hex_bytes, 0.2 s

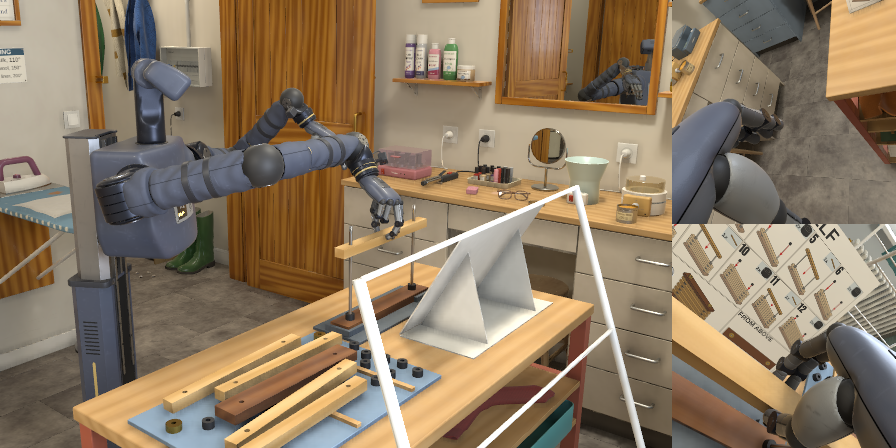R 117 477 1684, -9 99 -10, 77 0 -64, 22, tips 14 28 124, 23 65 125, 6 65 125, -10 43 56, -22 42 51. L -32 409 2193, 0 100 0, -99 0 14, 96, tips 15 12 123, 21 -106 124, 4 -106 125, -13 -107 122, -28 -104 102. Base. Camera 687, 0 26 97, 100 0 0

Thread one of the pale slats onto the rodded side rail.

81180386F800800800EC3800800800800800800800800800800800800800800800800800800800800800000800800800800800800800800800800800800800800800800800800
